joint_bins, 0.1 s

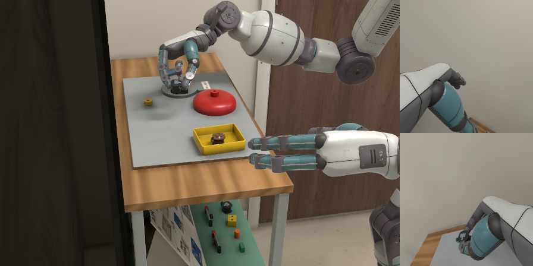R joints 15 20 12 107 54 -61 32, 674 -289 121, 28 77 -57, 94 -33 1, 9, tips 21 36 153, 24 76 155, 9 55 81. L joints 9 23 11 121 63 -47 40, 627 240 242, 38 -86 -33, -92 -35 -16, 119, tips 21 13 152, 30 -130 154, 6 -130 154. Torso joints 554. Base. Camera 992 884 684, -27 -82 -51, -95 31 0

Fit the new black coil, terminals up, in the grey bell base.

126 134 134 125 140 124 120 0 129 129 127 128 128 128 128 128 128 128 128 128 128 128 128 128 255 128 128 128 128 128 128 128 128 128 128 128 128 128
